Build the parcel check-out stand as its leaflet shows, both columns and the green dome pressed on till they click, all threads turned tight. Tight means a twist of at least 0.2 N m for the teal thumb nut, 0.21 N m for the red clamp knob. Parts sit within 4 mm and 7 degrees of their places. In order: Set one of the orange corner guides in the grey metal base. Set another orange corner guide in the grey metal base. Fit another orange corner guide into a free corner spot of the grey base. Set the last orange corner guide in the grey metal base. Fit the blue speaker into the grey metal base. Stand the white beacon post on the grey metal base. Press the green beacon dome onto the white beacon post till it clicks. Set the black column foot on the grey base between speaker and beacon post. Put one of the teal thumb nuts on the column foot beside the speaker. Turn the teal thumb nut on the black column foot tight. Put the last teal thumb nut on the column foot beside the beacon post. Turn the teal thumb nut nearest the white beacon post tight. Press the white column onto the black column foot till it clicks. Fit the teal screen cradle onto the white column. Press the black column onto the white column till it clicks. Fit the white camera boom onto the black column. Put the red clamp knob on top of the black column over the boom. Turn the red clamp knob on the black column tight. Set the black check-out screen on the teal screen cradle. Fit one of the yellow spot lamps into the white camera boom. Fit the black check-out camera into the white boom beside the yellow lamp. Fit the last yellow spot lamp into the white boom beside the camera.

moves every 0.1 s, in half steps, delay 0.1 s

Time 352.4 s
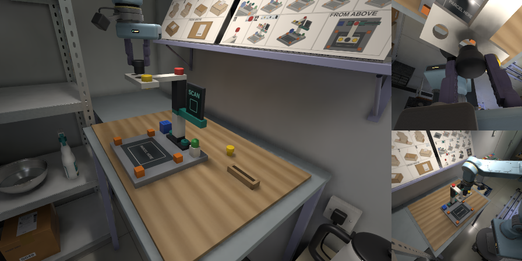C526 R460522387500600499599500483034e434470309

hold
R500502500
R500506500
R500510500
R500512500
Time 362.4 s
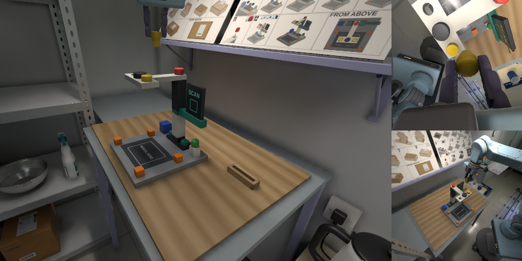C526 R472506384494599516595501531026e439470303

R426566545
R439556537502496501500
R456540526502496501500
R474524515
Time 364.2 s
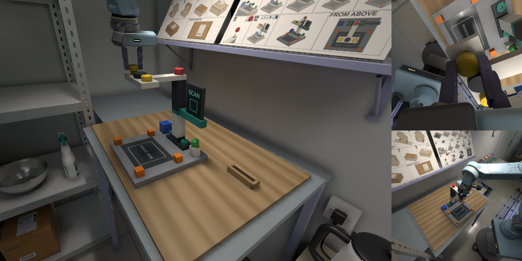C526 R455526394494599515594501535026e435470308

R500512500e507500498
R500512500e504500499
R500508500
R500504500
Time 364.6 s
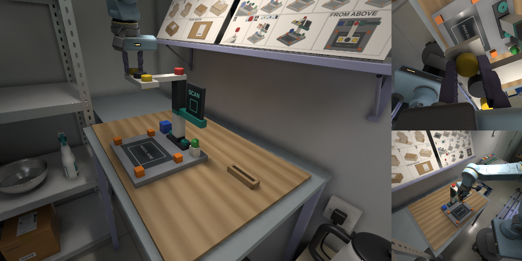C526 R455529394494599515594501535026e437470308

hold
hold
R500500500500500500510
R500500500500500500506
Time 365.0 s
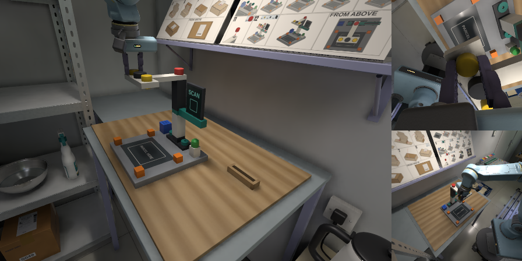C526 R455530394494599515594501535026e437470308

hold
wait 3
R498500499
R496498499
R497492497
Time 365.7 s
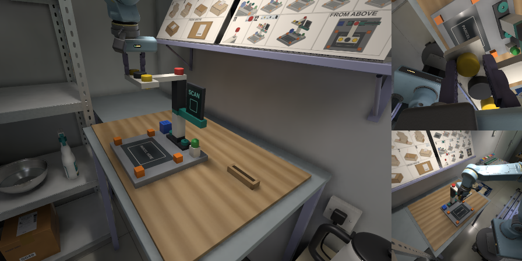C526 R455530394494599515594501534032e437470308

R499484496
R497466484
R492448468500500500540
R483432444
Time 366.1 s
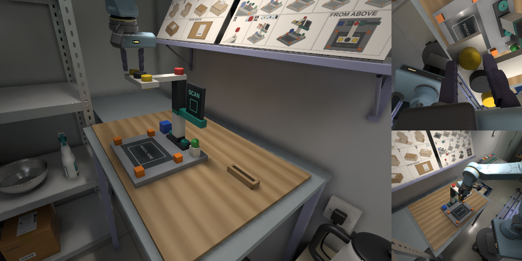C526 R454527393494599515594501535032e435469306

R476426425
R474428420
R476436427
R483456448
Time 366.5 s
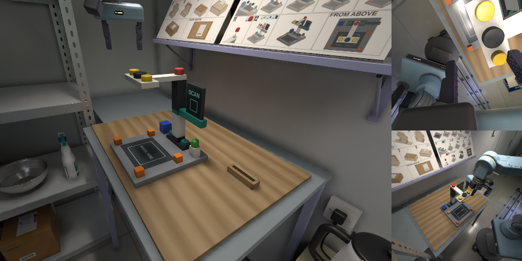C526 R449510378494599516594500534067e426464293

R488472467
R494488485
R499498496
hold
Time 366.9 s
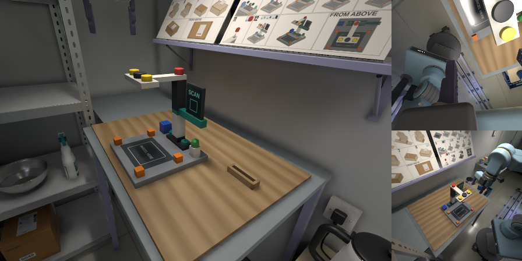C526 R446503370494599515594501535072e420463286

R500500500
hold
hold
hold
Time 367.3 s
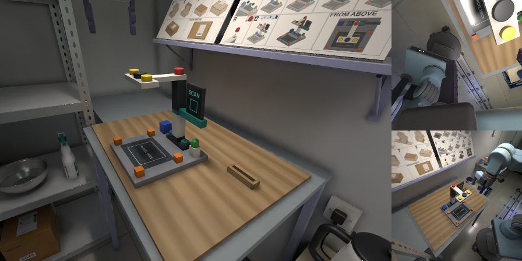C526 R446503370493599515594501535072e420463286

hold
hold
hold
hold
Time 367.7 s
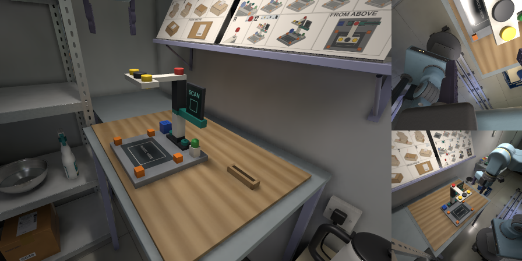C526 R446503370493599515594501535072e420463286

done
